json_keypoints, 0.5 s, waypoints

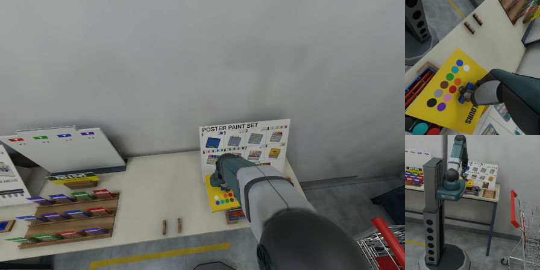R 94 525 118, 60 11 -79, -80 21 -57, 0, tips 45 52 117, 20 46 120, 5 40 64. Base. Head 83 52. Camera -49 248 825, 8 62 -78, 99 -12 0
{"arm": {"points": [22.6, 511.9, 213.4, 102.4, 523.3, 123.9, 86.5, 527.4, 112.5], "thumb": [44.8, 52.1, 116.7], "index": [20.1, 46.0, 119.6], "middle": [5.5, 39.7, 63.6]}, "base": [0.0, 0.0, 0.000], "head": [1.448, 0.899]}

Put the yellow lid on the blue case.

{"arm": {"points": [21.1, 511.9, 213.8, 101.0, 523.2, 124.4, 85.1, 527.3, 113.0], "thumb": [38.0, 52.4, 118.2], "index": [20.2, 44.1, 118.6], "middle": [5.5, 39.8, 63.5]}, "base": [106.1, -0.1, 0.000]}
